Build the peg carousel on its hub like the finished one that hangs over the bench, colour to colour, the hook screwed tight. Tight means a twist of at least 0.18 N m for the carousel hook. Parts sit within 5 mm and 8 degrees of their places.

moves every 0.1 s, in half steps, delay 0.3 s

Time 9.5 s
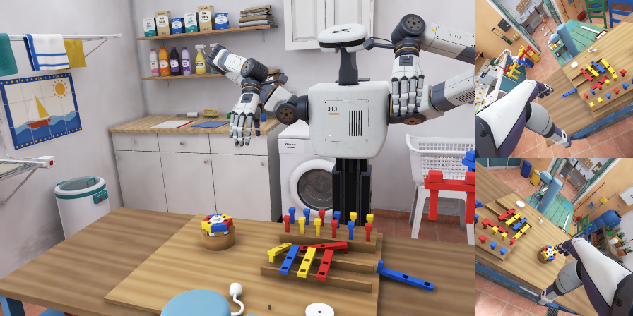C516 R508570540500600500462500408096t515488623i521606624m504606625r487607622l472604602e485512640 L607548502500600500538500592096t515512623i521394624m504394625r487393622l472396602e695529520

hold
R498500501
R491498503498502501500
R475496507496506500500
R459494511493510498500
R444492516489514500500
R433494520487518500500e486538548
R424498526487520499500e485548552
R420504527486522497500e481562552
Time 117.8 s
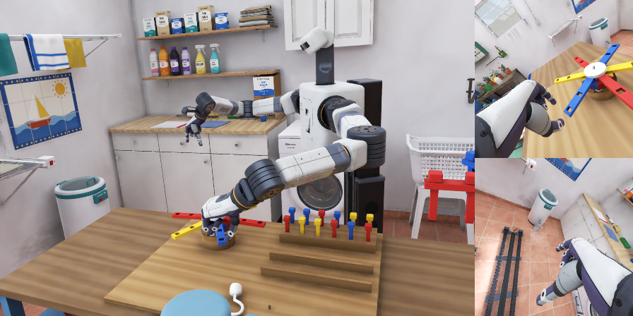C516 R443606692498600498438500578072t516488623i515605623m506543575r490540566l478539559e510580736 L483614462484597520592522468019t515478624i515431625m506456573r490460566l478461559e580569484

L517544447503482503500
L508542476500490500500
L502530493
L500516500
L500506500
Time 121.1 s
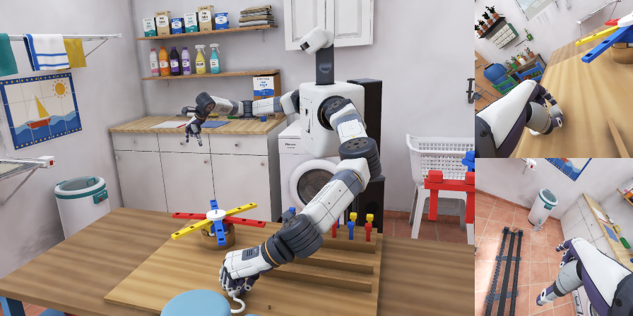C516 R443606692498600498438500578072t516488623i515605623m506543575r490540566l478539559e510580735 L490636440473594519596528494013t515473624i515433626m506457574r490460566l478461560e576578486

L500500500i502516495m500500497r500500497l501500497
L500486500t501484495m500500497r500500497l501500498
L499466503t501485496m500500497r500500497l501500498e513492495
L496434518497502499500m500500497r500500497l500500498e538476493
L492408537491502499500
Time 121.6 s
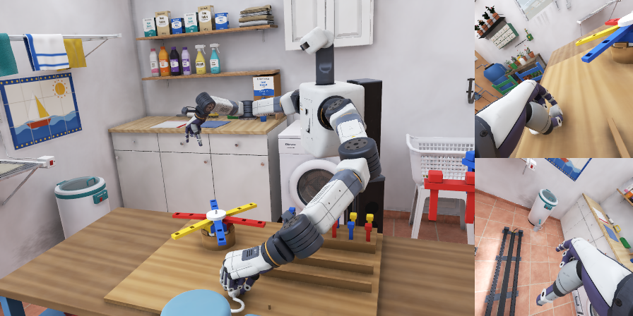C516 R443606692498600498438500578072t516488623i515605623m506543575r490540566l478539559e510580735 L490636440473594519596528494011t515472624i516435625m506456571r490460563l479461557e576578486

L486396565485504499500m500500497r500499497l500500498
L480402590478508499500
L473420612475510501500m500500497r500499498l500499498
L469440624471510502500
L468464633468510501500
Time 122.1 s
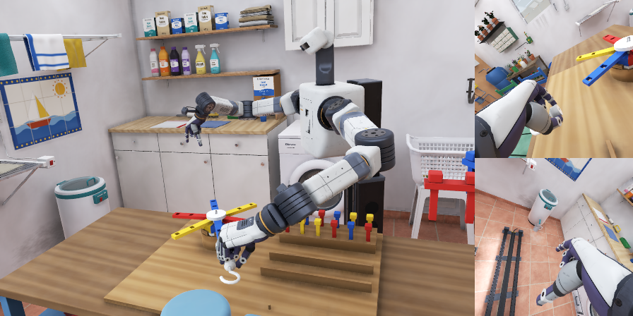C516 R443606692498600498438500578072t516488623i515605623m506543575r490540566l478539559e510580735 L489621444474595515596527492011t515472624i515435625m507456567r490460560l479461554e587570484

L468486638468512501500m500499498r500499499l500499499
L468498638469512503500
L469502635470512505500
L468502633470510505500r499499499l500499500
L469504635468510505500
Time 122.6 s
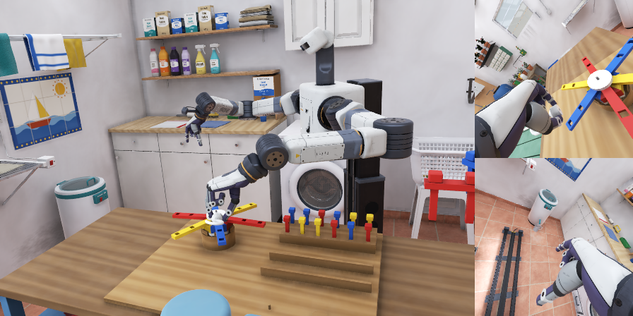C516 R443606692498600498438500578072t516488623i515605623m506543575r490540566l478539559e510580735 L481605478474596490594523476011t515472624i515435625m507456564r490459557l478459552e596564484

L468502633469510507500
L470502633469510509500e415534508
L470500626469510509500e402540517
L471500619472510510500e400542524
L480504590479508508500e420534525
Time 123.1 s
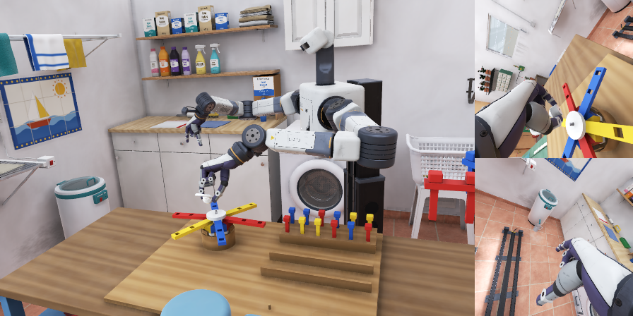C516 R443606692498600498438500578072t516488623i515605623m506543575r490540566l478539559e510580735 L472605512468589466590518461011t515472624i515435625m507455562r490458556l478458551e584571484

L485502559485506506500
L494500530
hold
hold
hold
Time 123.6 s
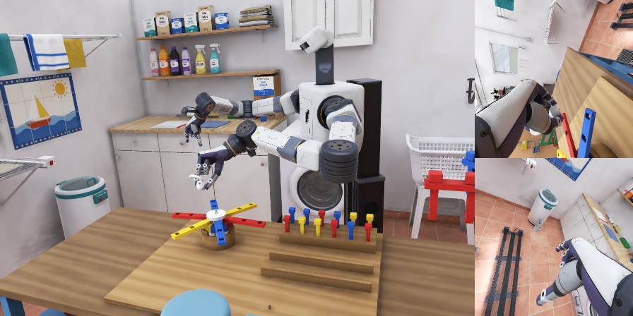C516 R442606692498600498438500578072t516488623i515605623m506543575r490540566l478539559e510580735 L466605538459577451586515451011t515472624i515435625m507455562r490458556l478458551e563579489

hold
hold
hold
R501500502 B500499502
L501500502 B502498507
B505498515
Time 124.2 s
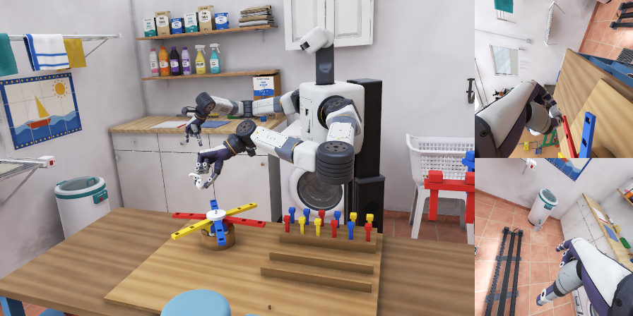C516 R443606692498600498438500578072t516488623i515605623m506543575r490540566l478539559e510580735 L465605539459576451586515451011t515472624i515435625m507455562r490458556l478458551e561580490

B507496523
B509494531
B512492539
B515490546
B517488553
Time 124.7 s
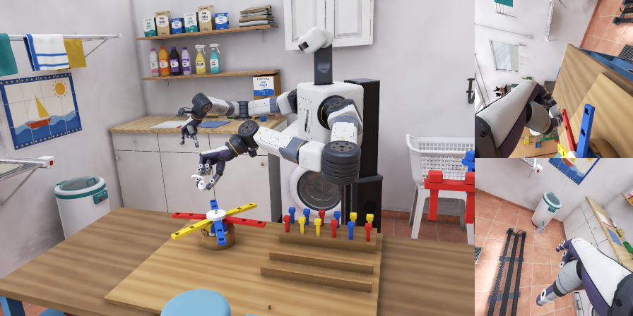C516 R438606687498600498435500576072t516488623i515605623m506543575r490540566l478539559e504580733 L467605535461576449588515454011t515472624i515435625m507455562r490458556l478458551e565580489

B518486558
B520484564
B521481569
B521478574
L498500501 B521476576
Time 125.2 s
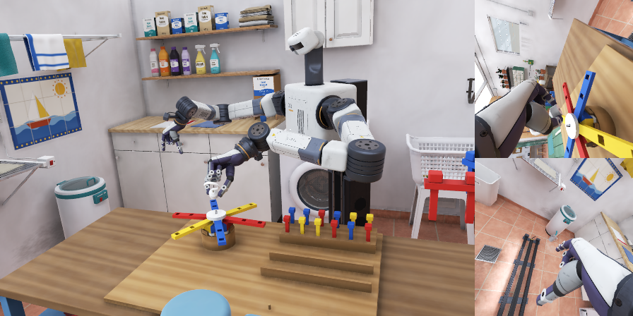C516 R419606658498600498421500561072t516488623i515605623m506543575r490540566l478539559e478580718 L478605515472577442595515473011t515472624i515435625m507455562r490458556l478458551e581580490

B521473580
B521470582
B519469583
L500500500499498498500 B517467584
B515467584
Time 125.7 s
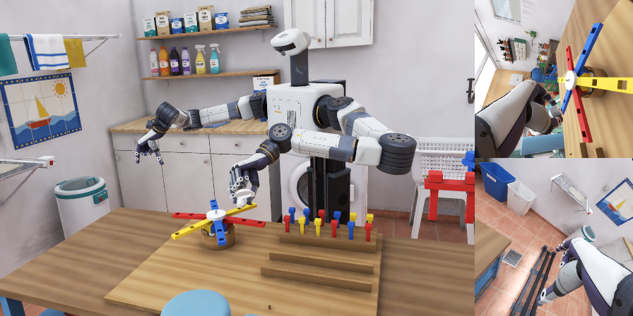C516 R403606616499600497407500536072t516488623i515605623m506543575r490540566l478539559e443580691 L500605496489577437599515501011t515472624i515435625m507455562r490458556l478458551e605580500

B513466582
Lt501484496r500499500 B510466581
B508467580
B506469575
B503471571
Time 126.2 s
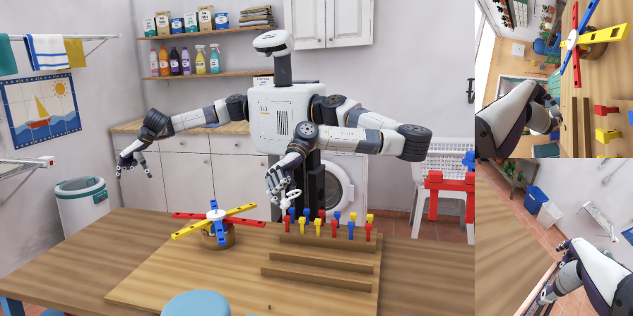C516 R400606573500600497400500506072t516488623i515605623m506543575r490540566l478539559e414580656 L529605489510576436594514532011t515472624i515435625m507455562r490458556l478458551e627580524

B501473567
B500476561
B499478556
B499481549
B498484542
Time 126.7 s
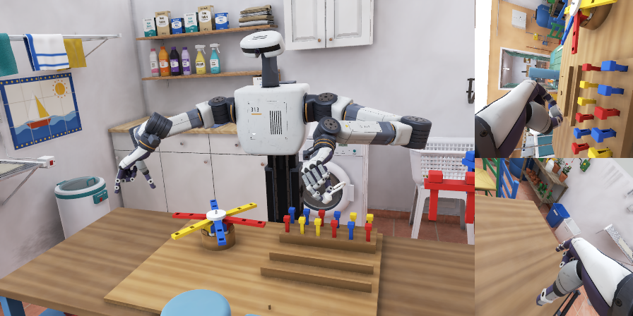C516 R410606541501600497402500479072t516488623i515605623m506543575r490540566l478539559e401580624 L557605495527576441582514556011t515472624i515435625m507455562r490457556l478458551e643580556

B498487535
B498491528
B498494520
B499496512
hold
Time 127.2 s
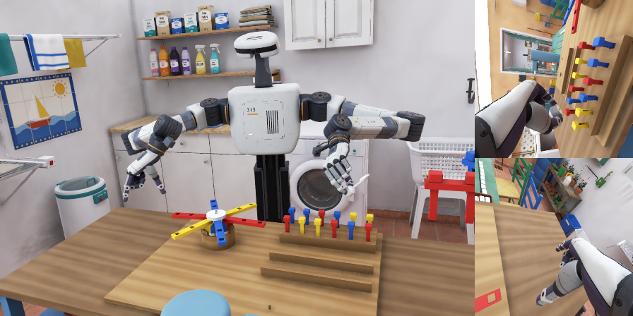C516 R421606526501600497407500463072t516488623i515605623m506543575r490540566l478539559e399580604 L574605503536576446572514568011t515472624i515435625m507455562r490457556l478458551e649580579

hold
hold
hold
hold
hold
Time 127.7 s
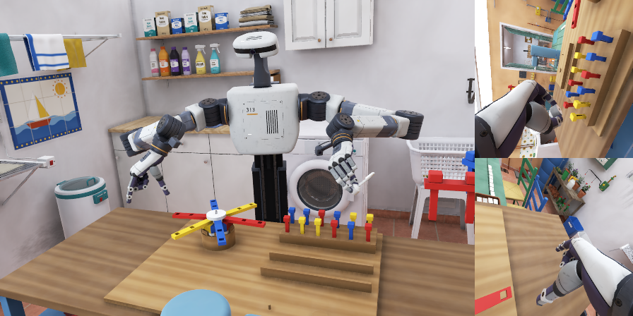C516 R424606523501600497408500460072t516488623i515605623m506543575r490540566l478539559e400580600 L578605505538576448570514571011t515472624i515435625m507455562r490457556l478458551e650580585

hold
hold
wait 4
R502498495500486500500t500501500 L485500501497502497500
R504496488500466500500 L464502500495502493500
R506494475500434500500i500499501 L430502502491504486500
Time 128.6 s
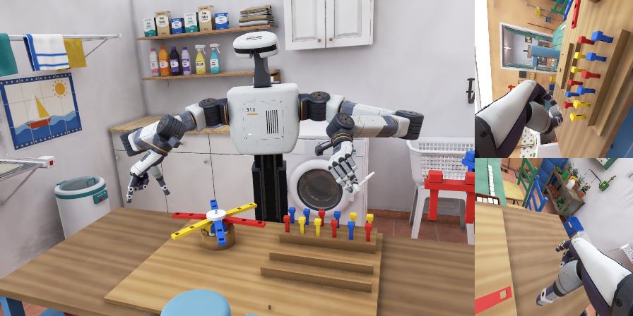C516 R424606523501600497408500460072t516488623i515605623m506543575r490540566l478539559e400580600 L578605505538576448570514571011t515472624i515435625m507455562r490457556l478458551e650580585

R507494466500410500500 L403502502487508481500
R507492461500396500500 L379504502481510477500
R509490460500398500500 L368504502480510475500e388530416
R508490469497422499500 L367504502478510476500e380522423
R505492479497448499500 L367504502478510476500e375516433
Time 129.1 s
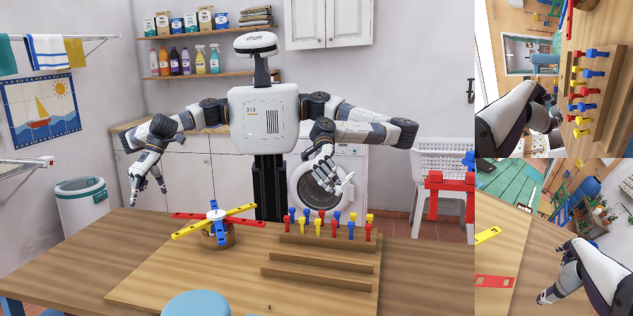C516 R426605518502600499440500420070t515489623i515605624m506543575r490540566l478539559e396579605 L562605505543568440574512566011t515472624i515435625m507455562r490457556l478458551e641585575

R501496491497474499500 L369506503477510479500e374514446
L369504503477510479500e373510457
L367506504476510477500e373506468
L369504503477512479500e375498478
R502500499 L369506503475512479500e376498488
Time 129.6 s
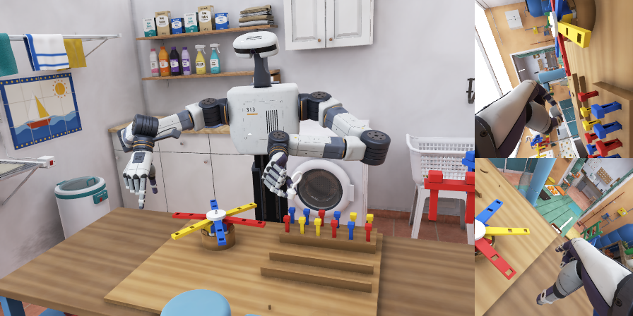C516 R427603512502600500486500401070t515489623i515604624m506543575r490540566l478539559e394578608 L532605505549547427581508559011t515472624i515435625m507455562r490457556l478458551e610591556

L370506501475512479500e380498497
L375506501476512481500e383496507
L384508502477510485500t501484495i503515496e395508517
L409518502483508487500e424530526
L441528501488506492500e451544529
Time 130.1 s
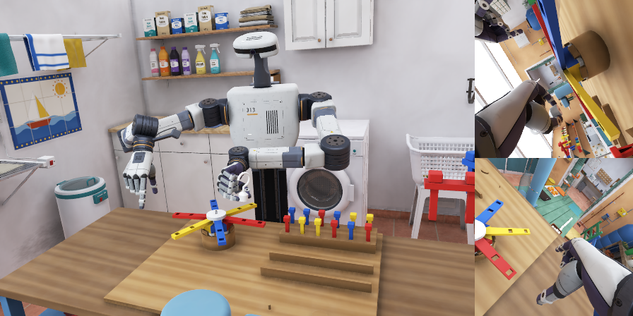C516 R428603512503600499487500401070t515489623i515604624m506543575r490540566l478539559e394578608 L494606505548518414587502549011t515472624i515435625m507455562r490457556l478458551e577591551

L471530498494504496500e479540523
L493528498e495530515
L502518499
hold
hold
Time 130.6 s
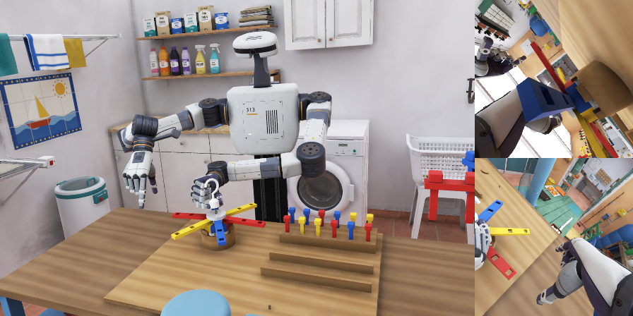C516 R427603512503600499487500401070t515489623i515604624m506543575r490540566l478539559e394578608 L476610505545503411589500545011t514471624i516435625m507455562r490457556l478458551e558597557

hold
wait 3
Lt503484495
L502500499
hold
hold
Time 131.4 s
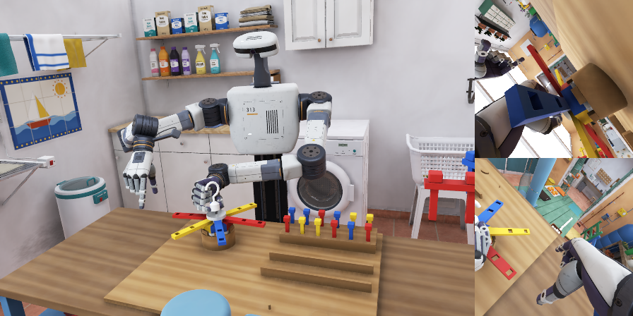C516 R428603512503600499487500401070t515489623i515604624m506543575r490540566l478539559e394578608 L477612505544503410590500544011t514471624i516435625m507455562r490457556l478458551e558599558

hold
L499498503507500502500
L501496504517500505500
L502494506521500505500
L504494505518500504500
